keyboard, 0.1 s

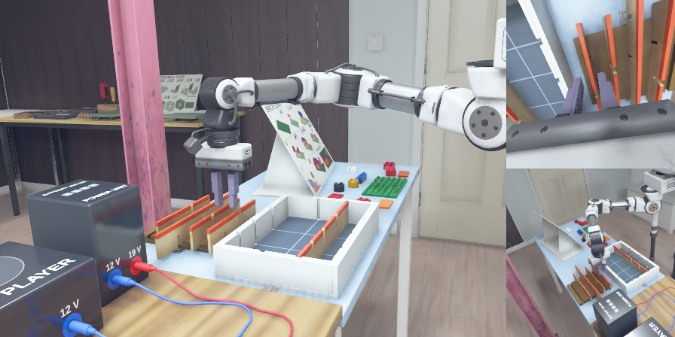R -69 285 921, 0 100 0, -90 0 44, 24. Base. Camera 385, -1 23 97, 100 4 0

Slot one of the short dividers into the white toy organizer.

> f12
